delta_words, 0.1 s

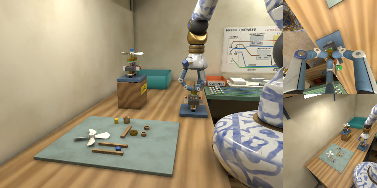R 211 185 807, -1 100 0, -37 -1 93, 14, tips 0 -15 133, 13 8 133, -13 7 133. Base. Camera 290, 0 24 97, 100 1 0

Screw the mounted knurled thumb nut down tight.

R down 6 cw 5 open 1t500500500i500500500m500500500 B500500500
